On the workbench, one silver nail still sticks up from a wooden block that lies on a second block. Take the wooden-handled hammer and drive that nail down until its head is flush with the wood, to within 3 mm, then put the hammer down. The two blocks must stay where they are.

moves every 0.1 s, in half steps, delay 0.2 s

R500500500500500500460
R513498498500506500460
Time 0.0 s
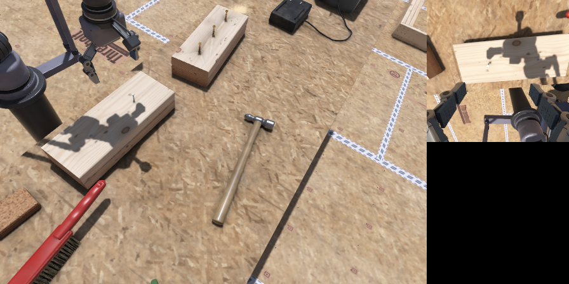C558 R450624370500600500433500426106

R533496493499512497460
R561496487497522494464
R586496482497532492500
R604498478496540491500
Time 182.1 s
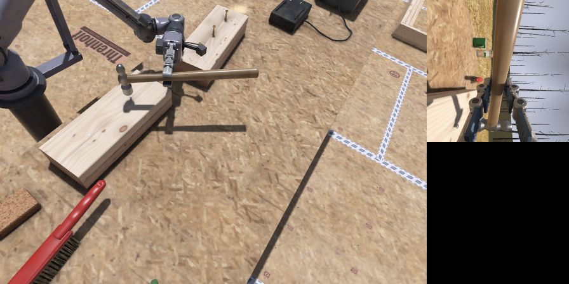C558 R479626380495492400510401507021

R539706444535492442500
R524630463522496462500
R479402527483504527500
R468320553471506550500
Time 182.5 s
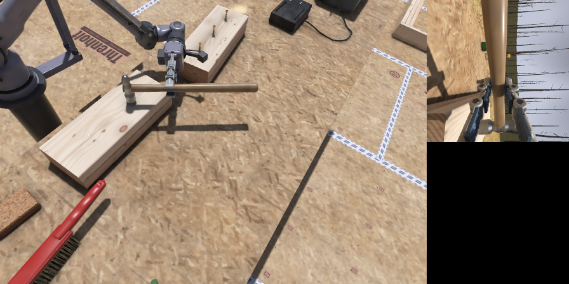C558 R483648374497506400490401495026

R478382534481504533500
R507538490506498489500
R535694446534494443500
R527648458525496457500
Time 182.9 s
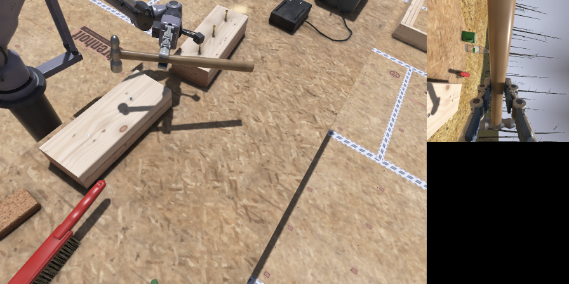C558 R479628380496494400508400506021

R485424519486504522500
R465320554474506550500
R473372538481504535500
R503520495504498493500
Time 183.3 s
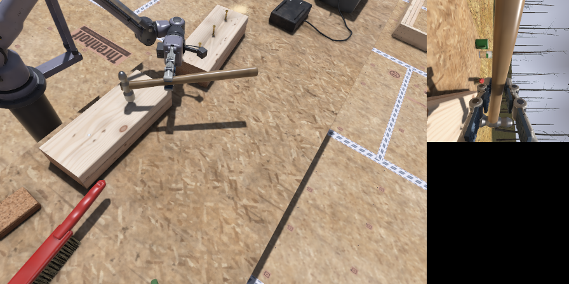C558 R479627380495493400509401506021

R535680451531494446500
R530664455527496453500
R491450513490502515500
R465326549477508549500
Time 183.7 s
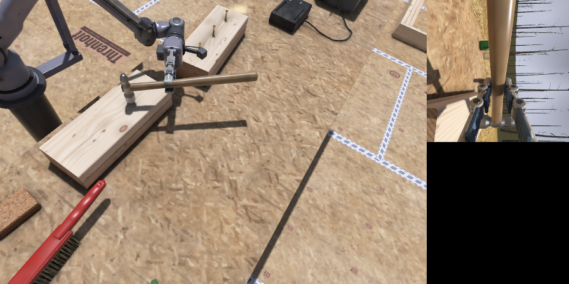C558 R483647375498502400490401498024

R472360540480506537500
R500502500503500499500
R530664455528494451500
R532676451530494448500
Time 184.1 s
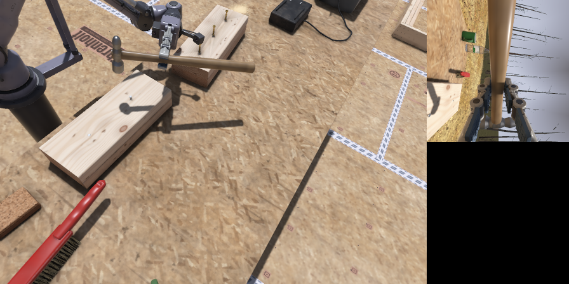C558 R479627381495493400510401506021

R495476506496502507500
R467328550475506548500
R471350543477506540500
R497486505498502504500
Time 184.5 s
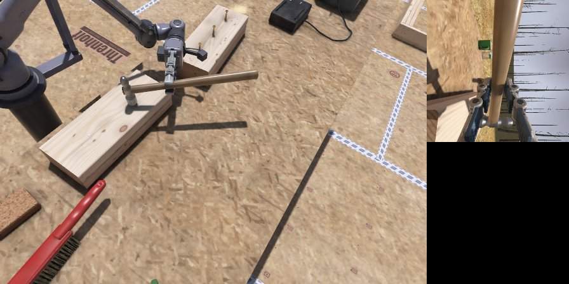C558 R480629380496494400507400506021

R528648460525494457500
R534688448532494444500
R498498499499500502500
R468334549475506548500
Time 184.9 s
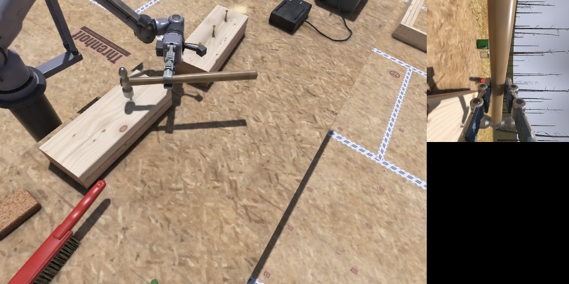C558 R483647375497504400489401496024

R470344548477506540500
R494468511496502507500
R526632464522496462500
R536696444532494442500
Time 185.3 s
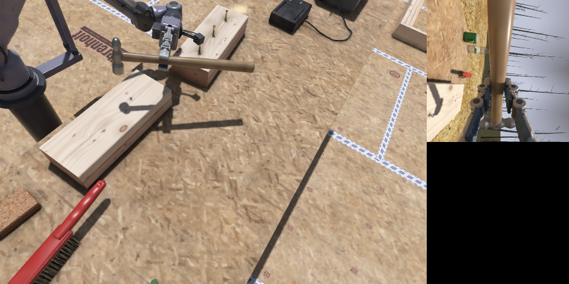C558 R479625381495493400510401507021

R502518492502500496500
R467338546476506546500
R470336549475504543500
R490450515493502514500
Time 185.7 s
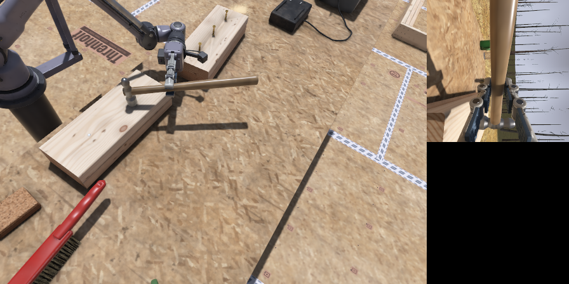C558 R480631379496495400505400505021

R523618469520496466500
R539706444534494439500
R507544486507500488500
R468348544479508545500
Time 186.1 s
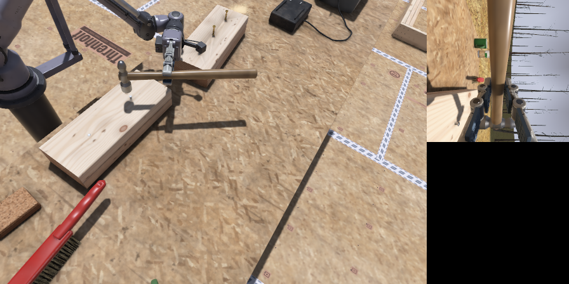C558 R483646375498503400489401497024

R469332551476506546500
R485434519491502518500
R519602472518496471500
R540712442536494440500
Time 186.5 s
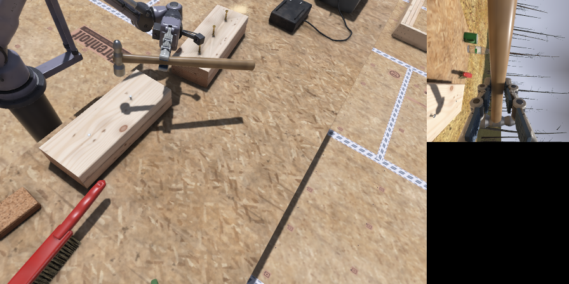C558 R478624382495492400512401508021

R513568480509500482500
R471358541477506544500
R468328553473504547500
hold
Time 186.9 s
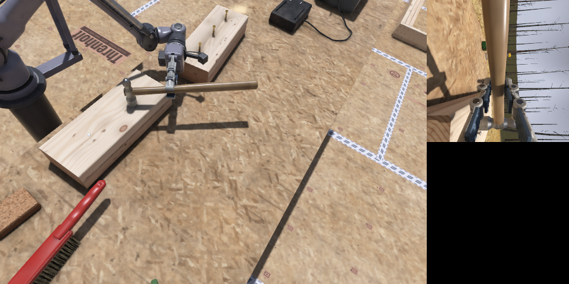C558 R481633379496496400503400504022

R516586474515498476500
R541714440537492438500
R528614460523494460500
R495420509500500509500
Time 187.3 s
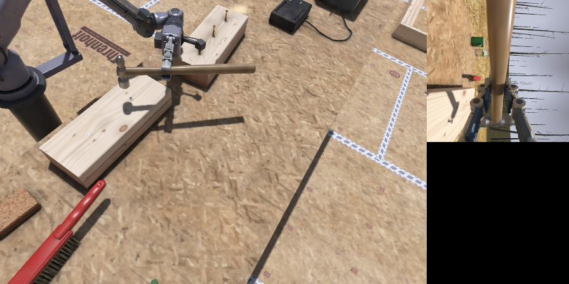C558 R481639378496501400496400500021

R489376526492502519500
R493436512
hold
hold
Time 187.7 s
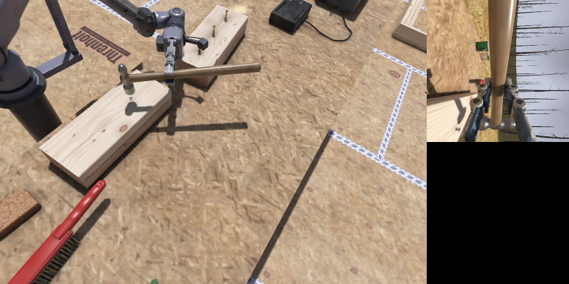C558 R482632378497503400494400498021

R480458521484504518500
R465446536476506528500
R497574501504500488500
R533700454532494447500
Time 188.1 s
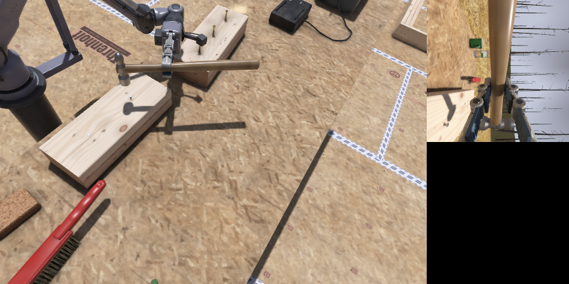C558 R479626381496495400502400505021

R513570480512498481500
R472364537480506539500
R466330548474508545500
hold
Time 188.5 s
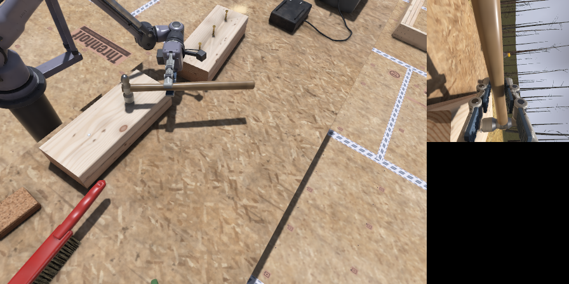C558 R480639379497499400493400501022

R517590475516496474500
R543716444539492439500
R518592474516498474500
R473372533479506536500
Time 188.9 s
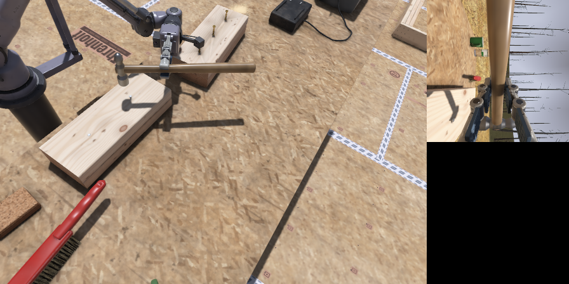C558 R482645377498504400486401497025

R463324548470506548500
R478410525484504526500
R515572481513498480500
R542712445539492439500
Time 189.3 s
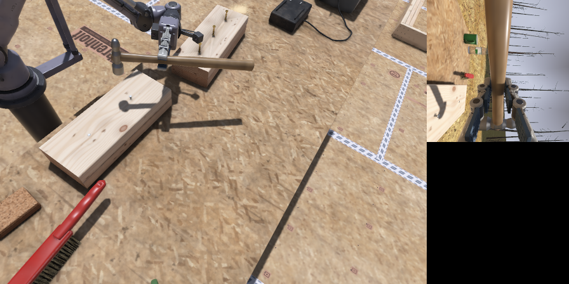C558 R477623383495490401509401509021

R522612471519496469500
R476390528479506532500
R463320548469506547500
R477396526483504527500
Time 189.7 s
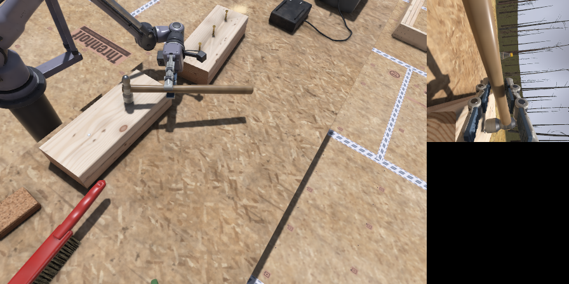C558 R480635380496497400497400503023

R510556485510498485500
R541706447537494443500
R527632467522498462500
R480406526483504527500
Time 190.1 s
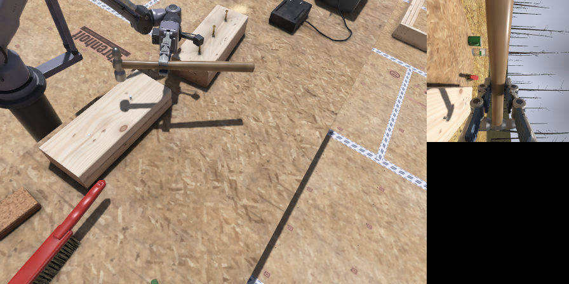C558 R481643378497504400488401497023

R463320548470506549500
R474382532479504532500
R508538489506498489500
R539694451533494445500
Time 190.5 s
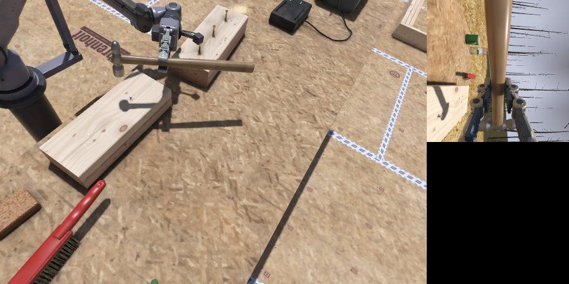C558 R477623383495491401508401509021

R529648461
R484426518486504522500
R461320548471506546500
R473374533479504532500
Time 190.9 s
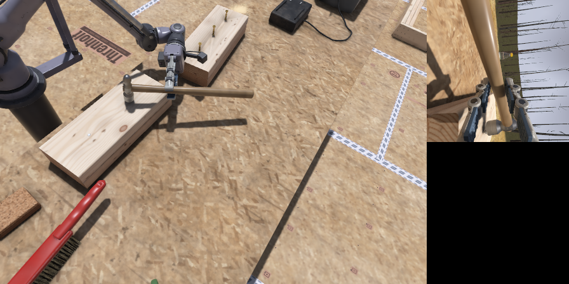C558 R480638379496499400495400502023

R504522493504500493500
R536680453531494449500
R531664458529494454500
R489450512491502513500
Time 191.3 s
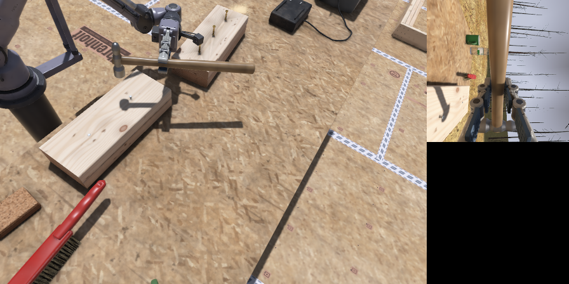C558 R481640378497502400491400499021

R463326548473508542500
R472364537479506532500
R501504498502500496500
R534664457530494452500
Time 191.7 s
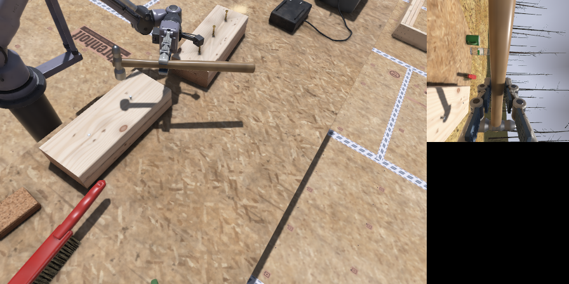C558 R477625382495491401507401509021

R536676453530494451500
R495472506494502508500
R461330548472506544500
R468354540477504535500
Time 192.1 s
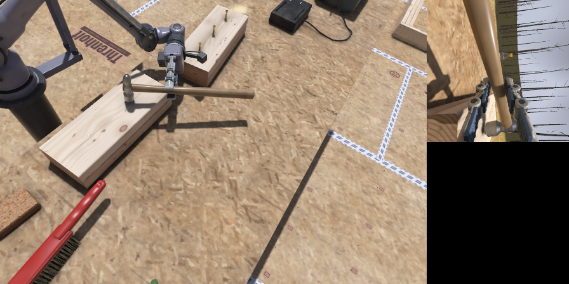C558 R483646377497504400489401496026

R496484503499502502500
R531646462527496458500
R537686452532494447500
R497496501498500504500
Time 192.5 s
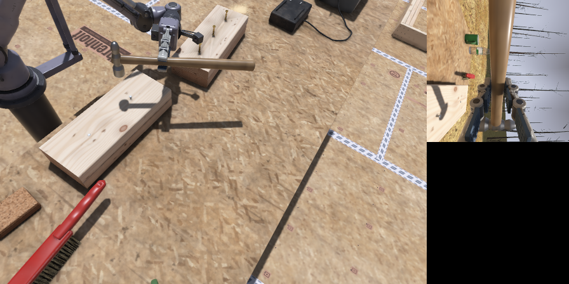C558 R480638379496501400493400500021

R464336547475508543500
R468346544476506537500
R492466507495502506500
R525630466522496462500
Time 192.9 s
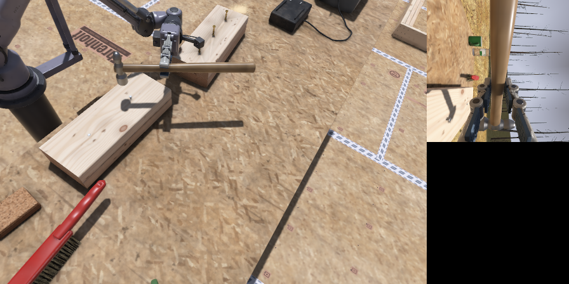C558 R477624383495491401508401508021

R538696450534494443500
R504518493502500496500
R466338543477506544500
R467336546475504539500
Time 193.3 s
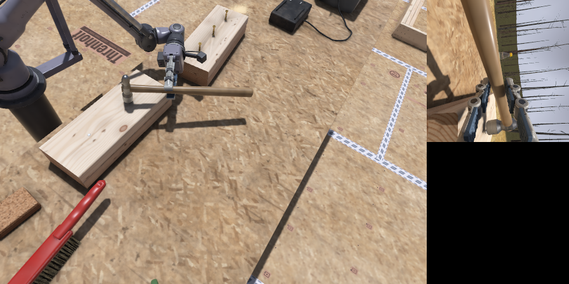C558 R481643377496501400491400499023

R489452512492502511500
R523618469520496466500
R541706447538494441500
R508542489506500489500
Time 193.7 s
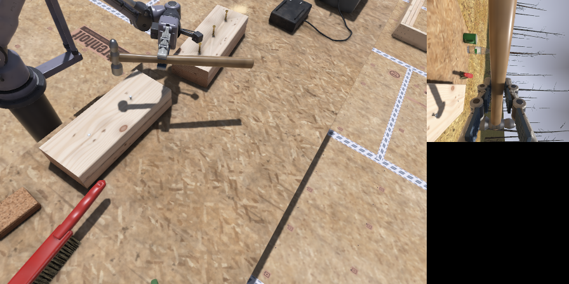C558 R479635380496498400496400502021

R470348541475506543500
R464330547473506542500
R484436517490502515500
R521602473516496470500
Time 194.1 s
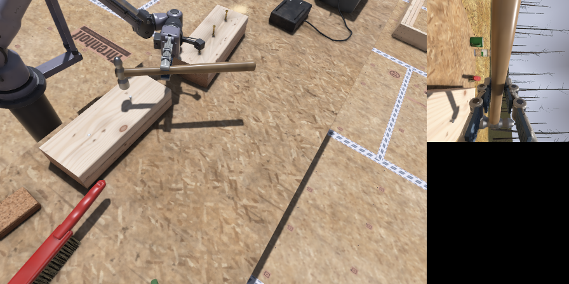C558 R477625382495492400507401508021

R543714444538492436500
R526592468521496464500
R495412509498500508500
R488380523492500516500
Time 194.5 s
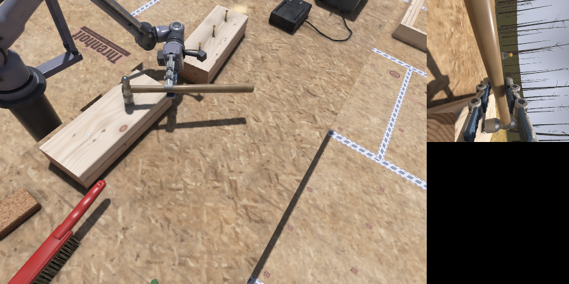C558 R483647376498506400484402494026

R493442510
R499486502
hold
R498492504495500504500
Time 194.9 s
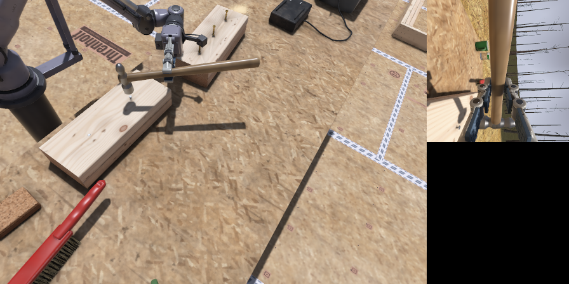C558 R481632378497503400490401497021

R485460519487504525500
R475440534480506537500
R501558503503500499500
R534700457531494449500
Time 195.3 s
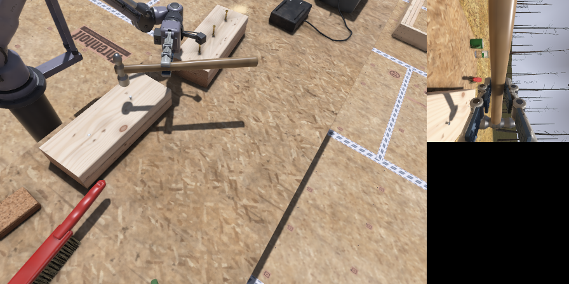C558 R478625382495494400505400505021

R517590477515498476500
R473374531480506539500
R462324546470508548500
R479408523485504524500
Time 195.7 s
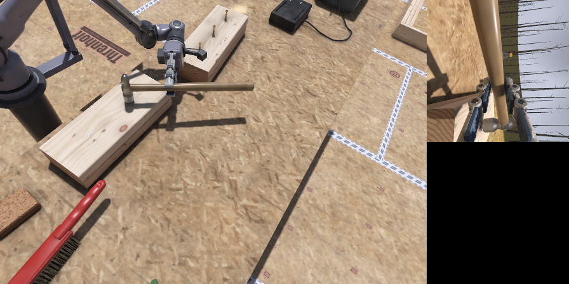C558 R480634381496498400499400502023

R516572482513498480500
R544712446536492440500
R522612471519496469500
R474388527481506533500
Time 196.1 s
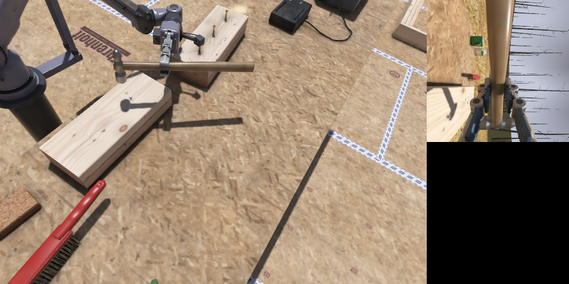C558 R482643378497504400489401496023

R461322548470506548500
R477396526483504527500
R512556486509498482500
R543706448536494440500
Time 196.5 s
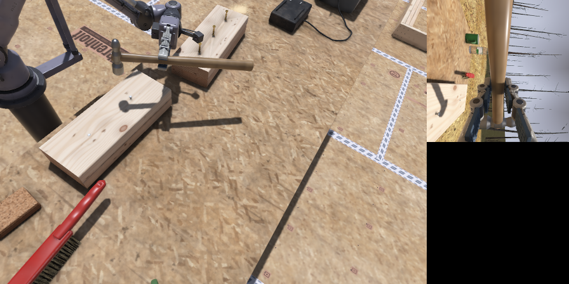C558 R477623384495492400509401507021

R525630466521496464500
R478404525482504529500
R462318550470506549500
R474380532481506533500
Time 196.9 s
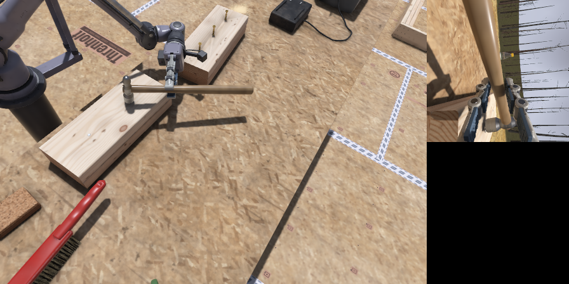C558 R480636380496499400497400501023

R507536490506500489500
R539696451533494445500
R529648461
R484424518486502522500
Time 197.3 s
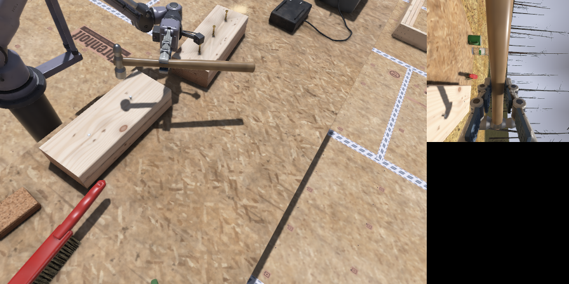C558 R481642379497504400491400497021

R461320548474506545500
R471372534481506533500
R504522493504500493500
R538680454531494449500
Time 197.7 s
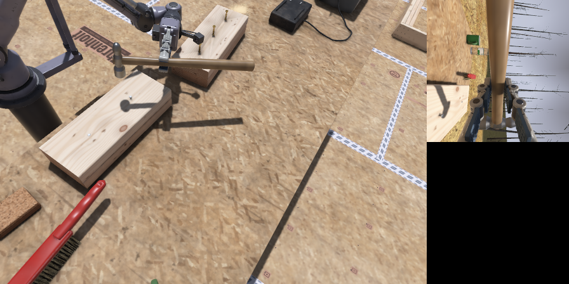C558 R477623384495492400510401508021

R533664459529496454500
R489446512490502515500
R462324546472506544500
R470362536478504534500
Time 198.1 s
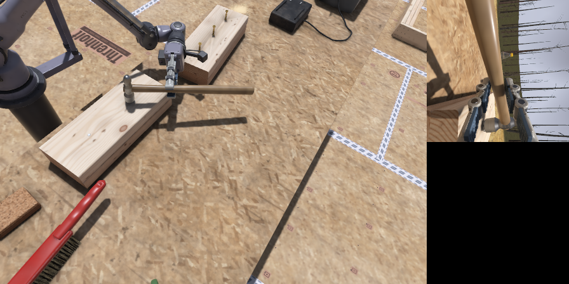C558 R481639379496501400496400500023

R501506498502500496500
R535666460528494451500
R535676455529494450500
R495470506494502508500
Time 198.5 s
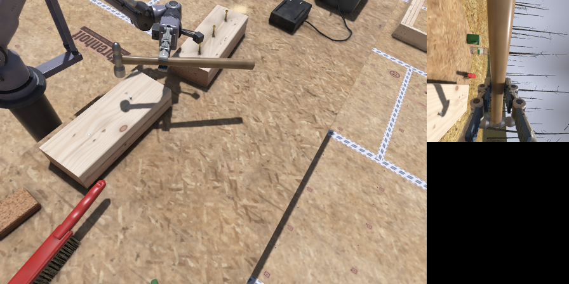C558 R481639380497502400493400498021

R462328546474508545500
R468354540479506536500
R495482504499500502500
R531648462525494457500
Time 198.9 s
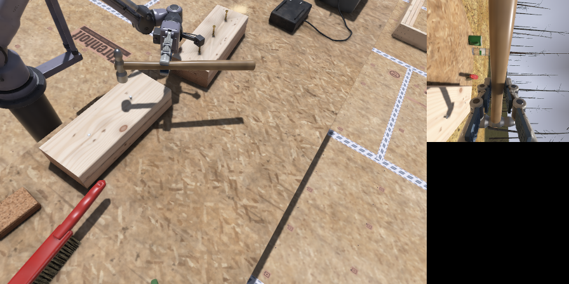C558 R477623384495492400510401507021

R539688452531494446500
R498496499498502504500
R463332544474506545500
R467346541476504537500
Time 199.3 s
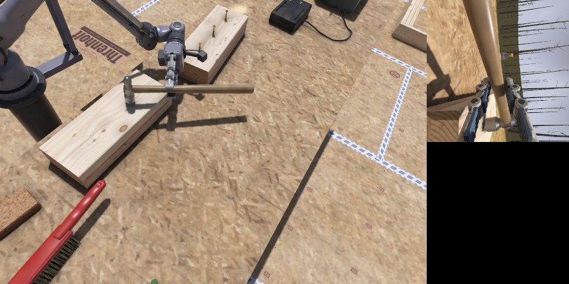C558 R481642379496502400494400499022

R493466510495502506500
R528632467522496462500
R539698451534494443500
R504522493503500495500
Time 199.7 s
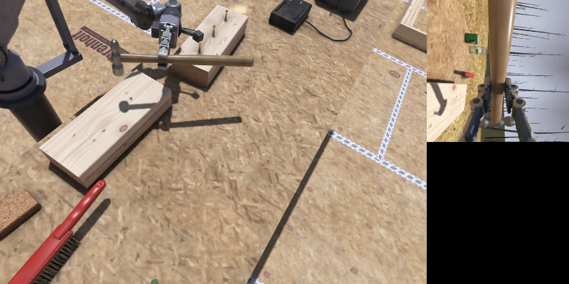C558 R480636381496500400496400500021

R467340541477506544500
R466338543476506542500
R489450512492502511500
R524618472519496465500
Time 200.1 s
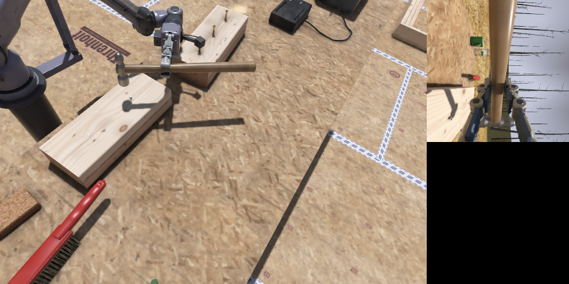C558 R478624383495493400509401507021

R540706449535494442500
R508544489507500490500
R468348540478506543500
R463330544473504542500
